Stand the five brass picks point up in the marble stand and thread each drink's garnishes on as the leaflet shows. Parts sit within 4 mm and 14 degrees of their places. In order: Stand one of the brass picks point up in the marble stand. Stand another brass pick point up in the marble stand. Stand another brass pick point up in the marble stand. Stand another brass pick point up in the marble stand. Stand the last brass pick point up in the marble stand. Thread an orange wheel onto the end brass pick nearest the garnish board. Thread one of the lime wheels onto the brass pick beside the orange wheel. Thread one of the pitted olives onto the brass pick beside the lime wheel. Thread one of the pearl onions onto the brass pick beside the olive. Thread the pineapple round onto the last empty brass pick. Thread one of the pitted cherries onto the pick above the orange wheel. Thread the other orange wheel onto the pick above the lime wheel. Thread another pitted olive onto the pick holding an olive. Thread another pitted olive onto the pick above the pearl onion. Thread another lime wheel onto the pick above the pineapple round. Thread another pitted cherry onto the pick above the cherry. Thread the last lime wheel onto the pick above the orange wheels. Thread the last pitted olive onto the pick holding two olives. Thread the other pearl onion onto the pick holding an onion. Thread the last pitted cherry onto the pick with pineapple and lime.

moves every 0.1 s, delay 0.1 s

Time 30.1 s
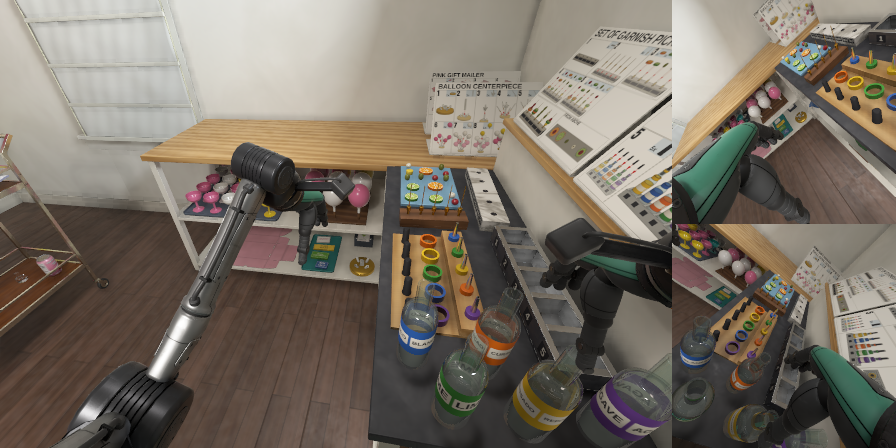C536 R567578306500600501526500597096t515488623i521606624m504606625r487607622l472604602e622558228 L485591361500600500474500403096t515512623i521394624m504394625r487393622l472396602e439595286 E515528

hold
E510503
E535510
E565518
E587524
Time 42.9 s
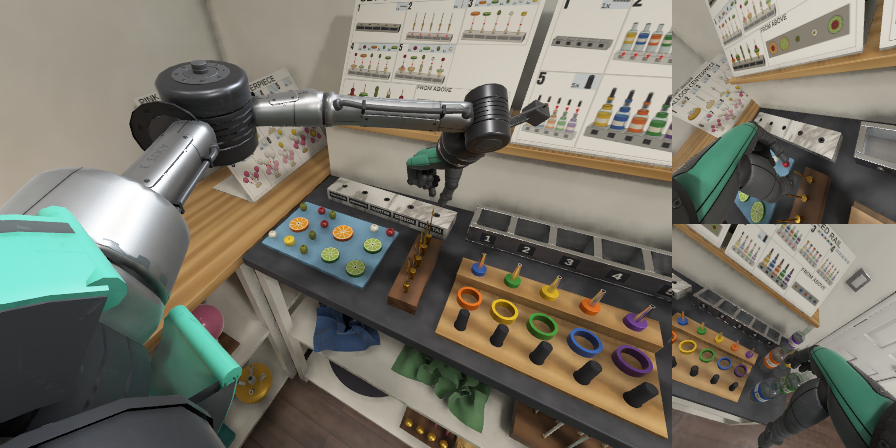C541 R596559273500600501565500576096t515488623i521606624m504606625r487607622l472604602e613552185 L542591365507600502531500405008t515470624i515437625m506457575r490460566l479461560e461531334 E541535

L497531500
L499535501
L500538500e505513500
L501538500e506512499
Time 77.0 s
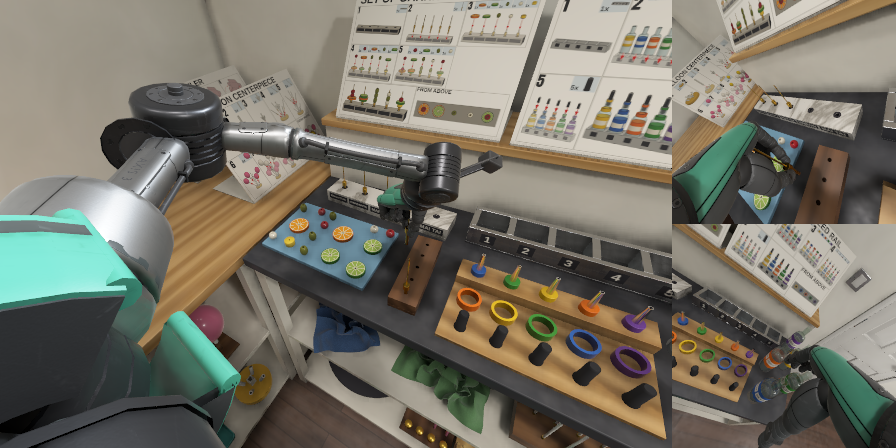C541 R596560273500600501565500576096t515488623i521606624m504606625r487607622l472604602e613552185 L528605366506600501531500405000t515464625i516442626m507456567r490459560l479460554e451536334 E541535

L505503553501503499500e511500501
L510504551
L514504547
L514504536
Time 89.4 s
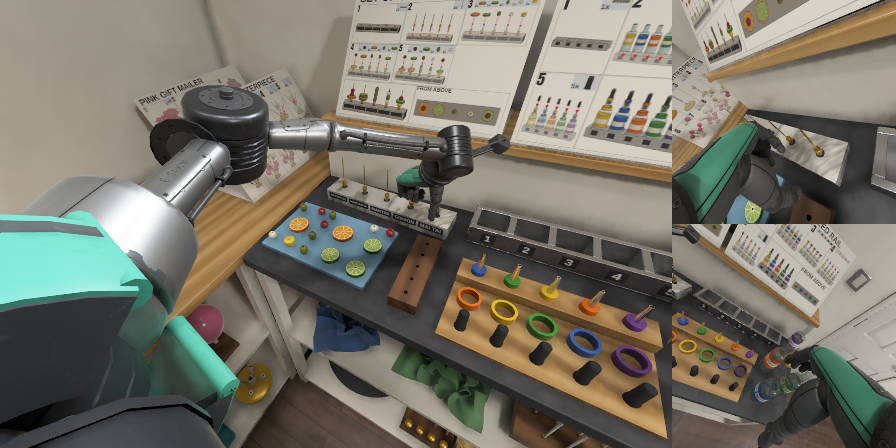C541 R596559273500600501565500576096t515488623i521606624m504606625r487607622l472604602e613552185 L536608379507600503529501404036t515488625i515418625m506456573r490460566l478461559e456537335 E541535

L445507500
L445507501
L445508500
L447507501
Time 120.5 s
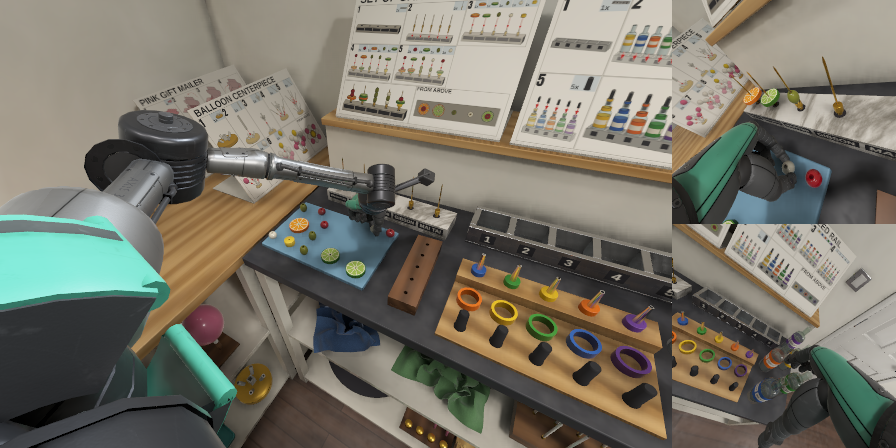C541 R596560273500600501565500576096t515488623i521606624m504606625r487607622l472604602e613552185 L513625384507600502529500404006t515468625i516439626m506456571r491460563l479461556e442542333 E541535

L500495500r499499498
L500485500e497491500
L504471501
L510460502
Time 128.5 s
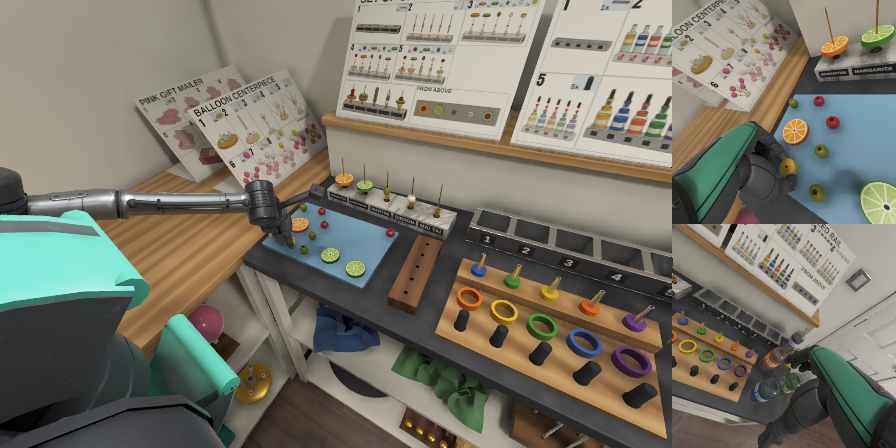C541 R596560273500600501565500576096t515488623i521606624m504606625r487607622l472604602e613552185 L460623378507600502529500404010t515471624i515436626m507456570r490460562l478460556e400541307 E541535

L509472500
L519471500
L533474501
L545479501
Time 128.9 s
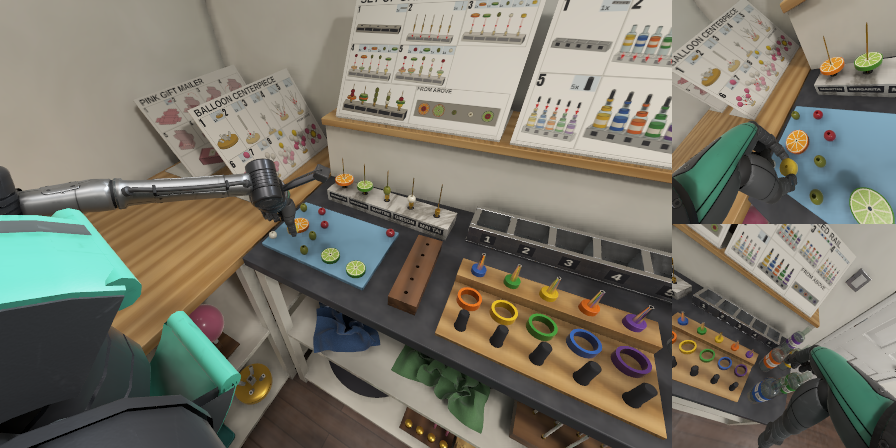C541 R596560273500600501565500576096t515488623i521606624m504606625r487607622l472604602e613552185 L468611378507600502529500404010t515471624i515436626m507456569r490460561l478460556e401540309 E541535

L553482501
L555482502
L555482502
L554482501e543489528
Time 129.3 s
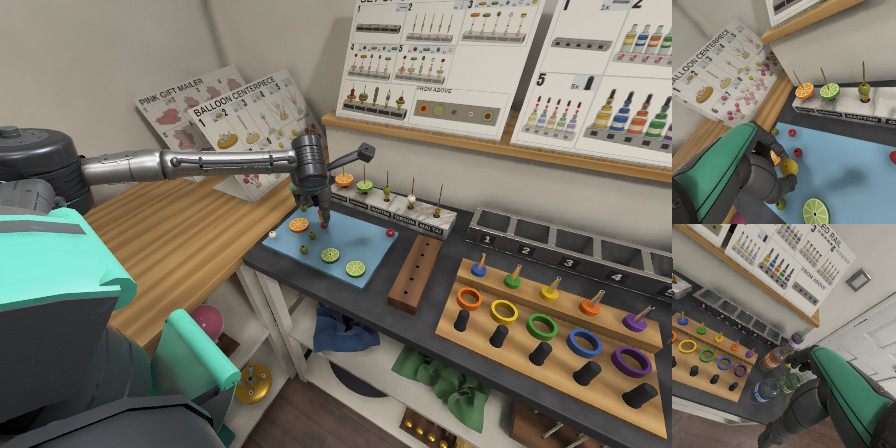C541 R596560273500600501565500576096t515488623i521606624m504606625r487607622l472604602e613552185 L490604378507600502529500404010t515471624i515436626m507456569r490460561l478460556e416538322 E541535

L554482501e546487525
L554481502
L555482502
L555483502
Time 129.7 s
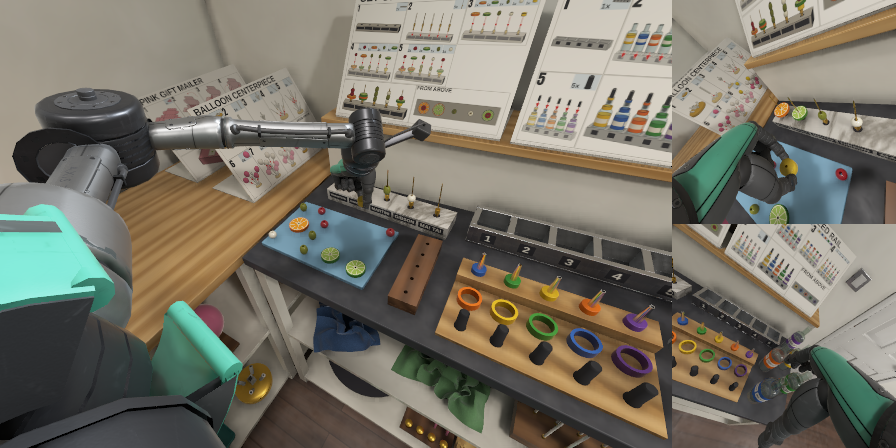C541 R596559273500600501565500576096t515488623i521606624m504606625r487607622l472604602e613552185 L512597379507600502529500404010t515471624i515436626m507456569r490460561l478460556e435533331 E541535

L555486503
L556489505
L556493507e557497503
L553496508e553497498
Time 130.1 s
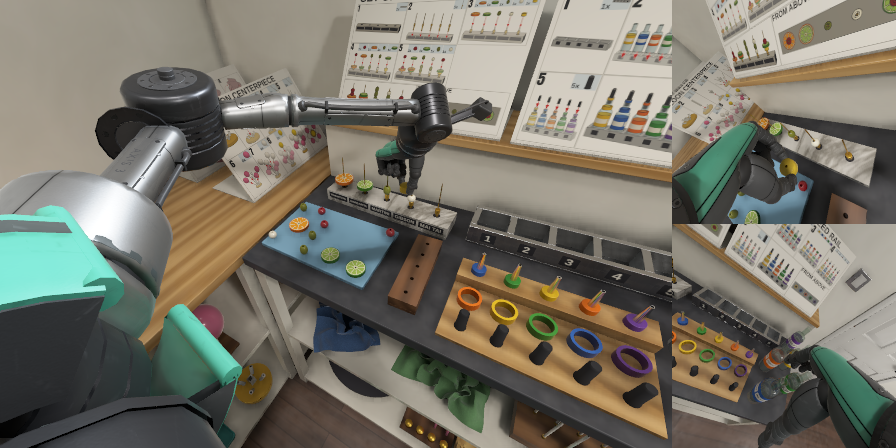C541 R596559273500600501565500576096t515488623i521606624m504606625r487607622l472604602e613552185 L536593381506600501529499404010t515471624i515436626m507456569r490460561l478460556e457531334 E541535

L542497507
L529497505
L514499503
hold
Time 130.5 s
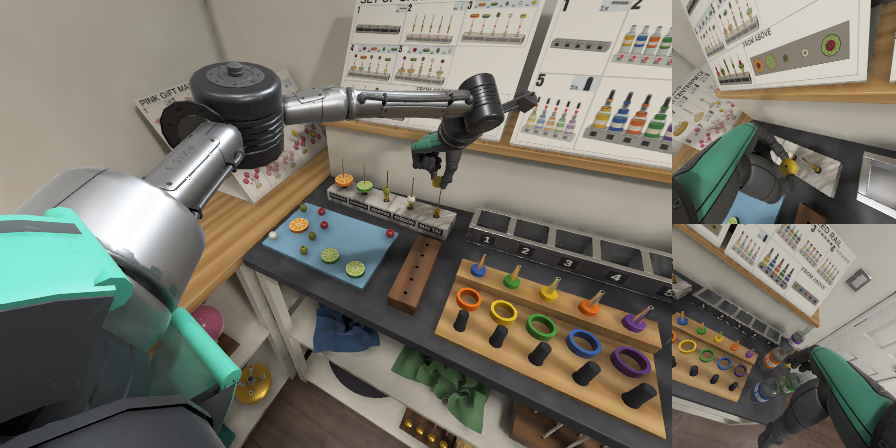C541 R596560273500600501565500576096t515488623i521606624m504606625r487607622l472604602e613552185 L549592383506600501529500404010t515471624i515436626m507456569r490460561l478460556e471531333 E541535

hold
L499499500
L500499501
L504500507
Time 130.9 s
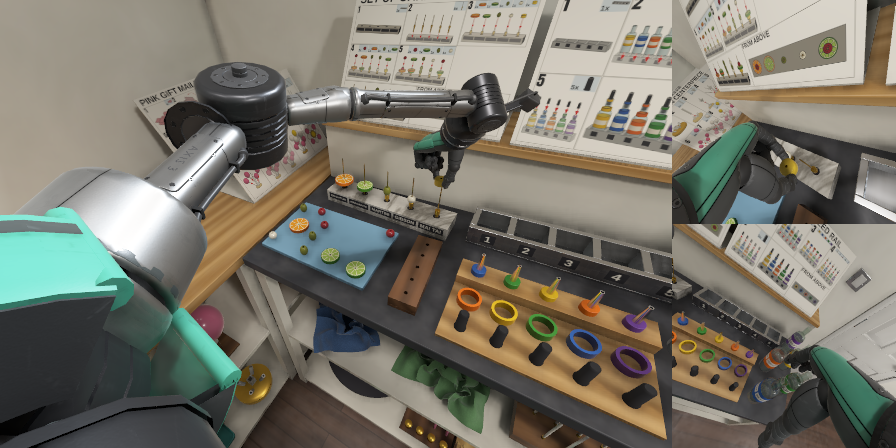C541 R596560273500600501565500576096t515488623i521606624m504606625r487607622l472604602e613552185 L549592384507600502529500404010t515471624i515436626m507456569r490460561l478460556e472532333 E541535

L507502512
L507504511
L504505507
L502505503
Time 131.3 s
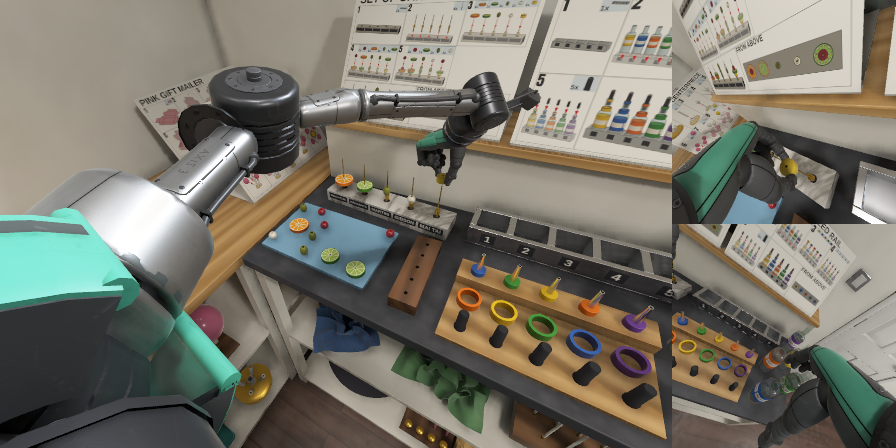C541 R596560273500600501565500576096t515488623i521606624m504606625r487607622l472604602e613552185 L551594388507600502529500404010t515471624i515436626m507456569r490460561l478460556e476533332 E541535

L500505500
L500507499
L500510500
L500515500
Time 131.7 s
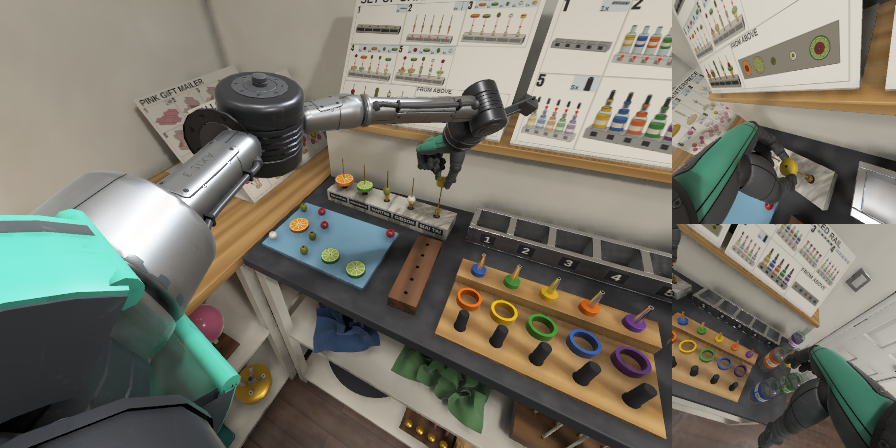C541 R596560273500600501565500576096t515488623i521606624m504606625r487607622l472604602e613552185 L552597388507600502529500404010t515471624i515436626m507456569r490460561l478460556e476535332 E541535

L499521500
L499525500
L500525500e504508499
L500524500
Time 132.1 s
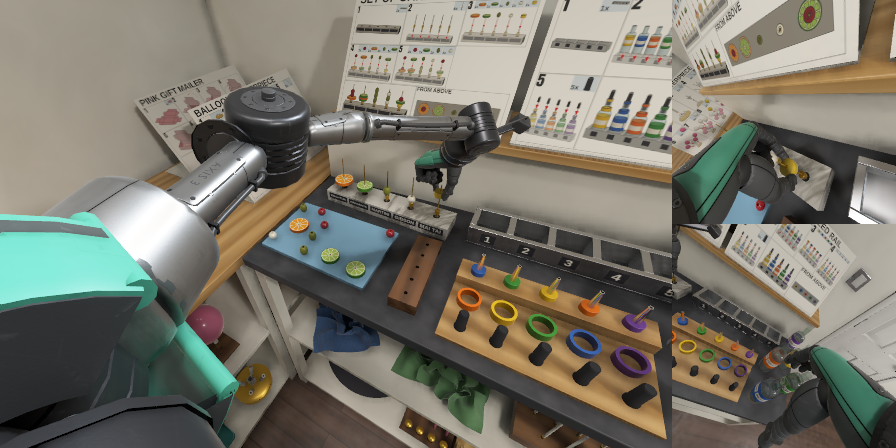C541 R596560273500600501565500576096t515488623i521606624m504606625r487607622l472604602e613552185 L552607388507600502529500404010t515471624i515436626m507456569r490460561l478460556e477539332 E541535

L500520500t500497500i500504499m500500499r500499499l500500499
L500514499t500499500i500501500r500499500l500500499
L499509499t500501500i500499500m500500501r500501500l500500501
L499504500i500498500m500500501r500501500l500500501
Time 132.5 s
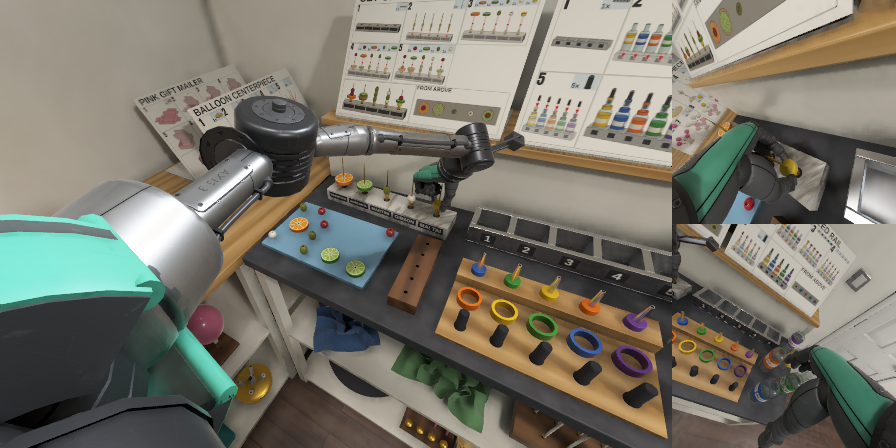C541 R596559273500600501565500576096t515488623i521606624m504606625r487607622l472604602e613552185 L551613388507600502529500404011t515472624i515435626m507456569r490459561l478460555e478541331 E541535

Lt500502500i500498500
Lt500502500i500497500
Lt500504500i500496500r500500501
Lt500503500m500500502r500500502l501500501
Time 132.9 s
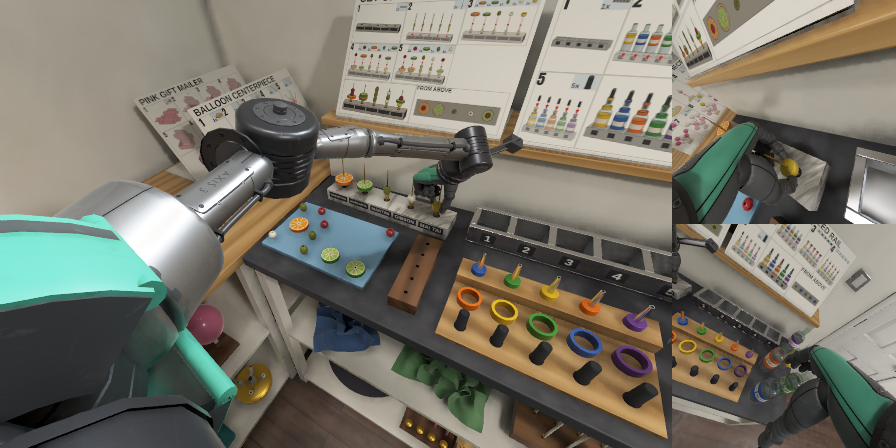C541 R596559273500600501565500576096t515488623i521606624m504606625r487607622l472604602e613552185 L551613388507600502529500404015t515474624i515432626m507456570r490460561l478460556e478541331 E541535

Ll500500502
L500498500m499501503r500500502l500500502
L500491500m499500502r500500502
L499483499t500498500i499503500m500500503r500500503l501501502
L495480494t500495499i500506499m500500501r500500501l501501501
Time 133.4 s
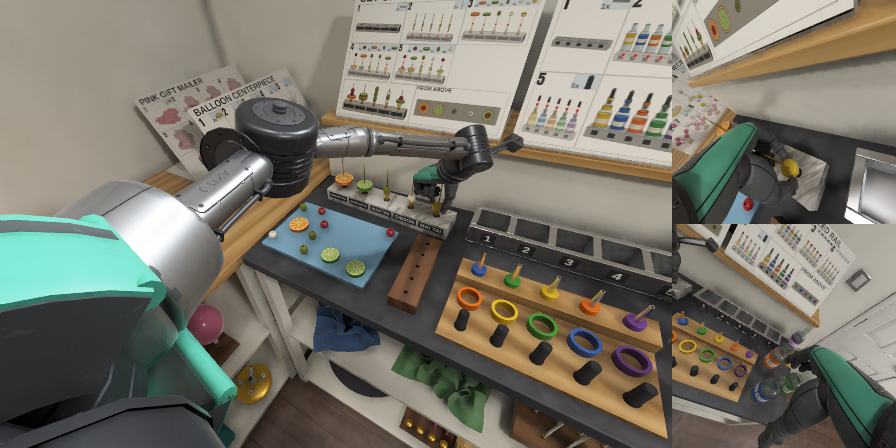C541 R596559273500600501565500576096t515488623i521606624m504606625r487607622l472604602e613552185 L551611388507600502529500404018t515476624i515430626m506457573r490460564l478460558e477540332 E541535

L489483488t500498500i500503500m500500501r500500502l501501501
L480487484i500501500
L473491483e468490506
L465497491e465492505
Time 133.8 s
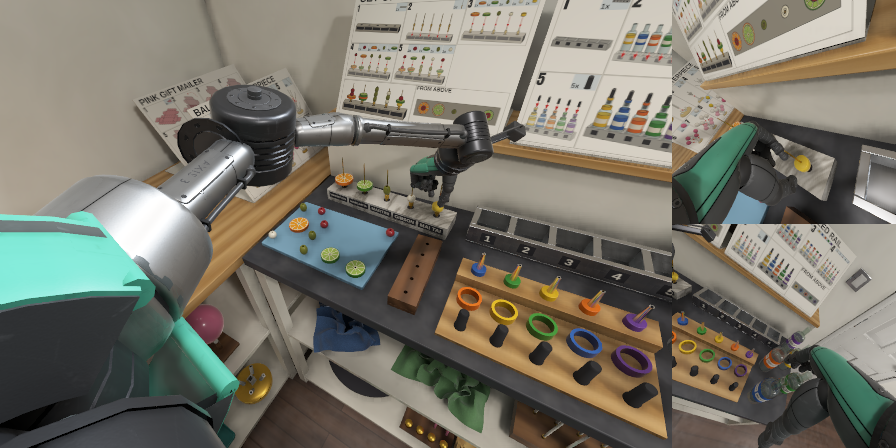C541 R596559273500600501565500576096t515488623i521606624m504606625r487607622l472604602e613552185 L546605383507600502529500404014t515473624i515433626m506457574r490460566l479461559e467536334 E541535

L460501502e463495503
L455505511e461499501
L452507516e460501499
L450508518e458502496
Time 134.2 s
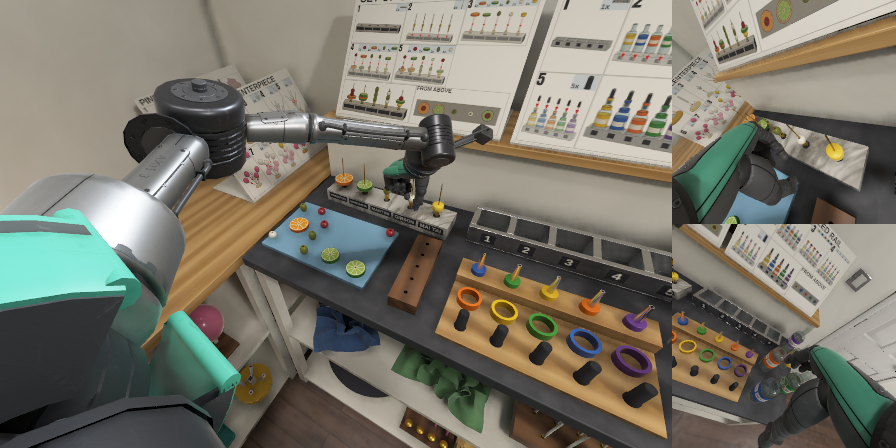C541 R596560273500600501565500576096t515488623i521606624m504606625r487607622l472604602e613552185 L529605384507600502529500404014t515474624i515433626m506457574r490460566l479461559e451535334 E541535

L450508518e460502494
L450507518
L450508518
L450508518
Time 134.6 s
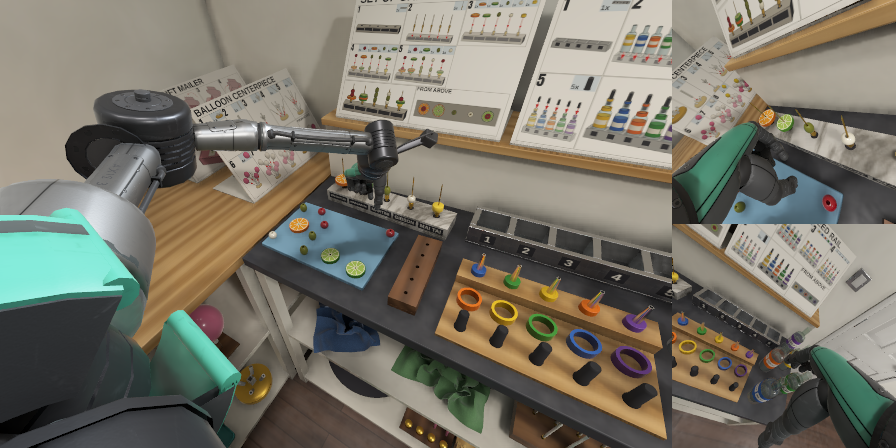C541 R596560273500600501565500576096t515488623i521606624m504606625r487607622l472604602e613552185 L508609392507600502529500404014t515474624i515433626m506457574r490460566l479461559e435537331 E541535

L450507518
L451507518
L453506518
L462505514
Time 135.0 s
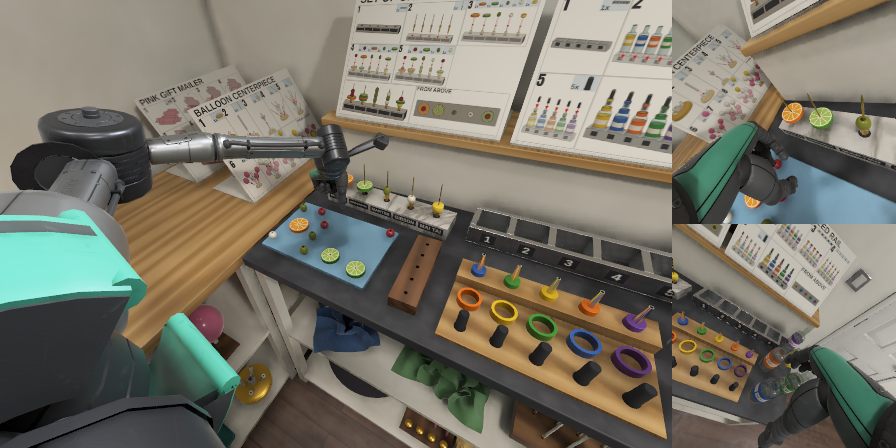C541 R596560273500600501565500576096t515488623i521606624m504606625r487607622l472604602e613552185 L488612399507600502529500404014t515474624i515433626m506457574r490460566l479461559e423538326 E541535

L474503509
L487502505
L495501502
hold
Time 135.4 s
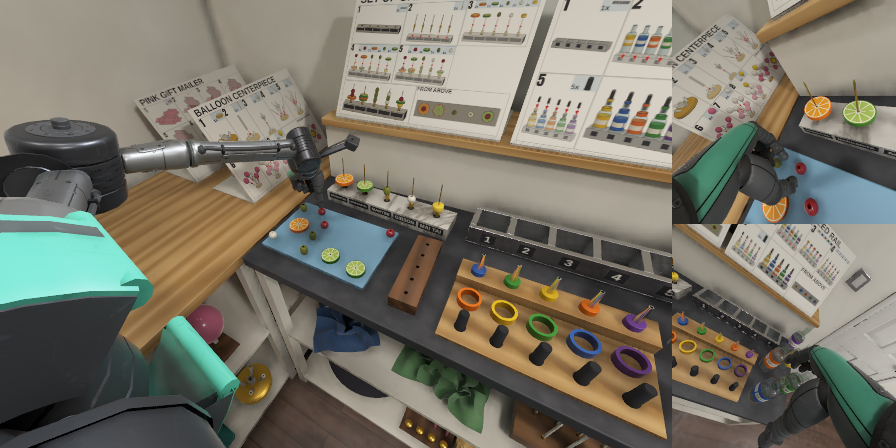C541 R596560273500600501565500576096t515488623i521606624m504606625r487607622l472604602e613552185 L478613403507600502529500404014t515474624i515433626m506457574r490460566l479461559e420539324 E541535

hold
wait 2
L502508502
L504516505e512500507
L503521505
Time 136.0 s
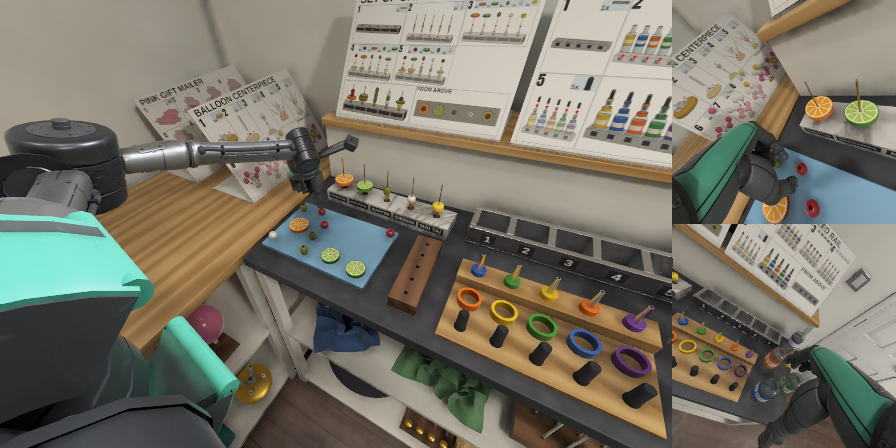C541 R596560273500600501565500576096t515488623i521606624m504606625r487607622l472604602e613552185 L479616403507600502529500404014t515474624i515433626m506457574r490460566l479461559e422539326 E541535

L502518504
L500516501
L500511500t500497500i500504500
L500507500t500495500i500506500
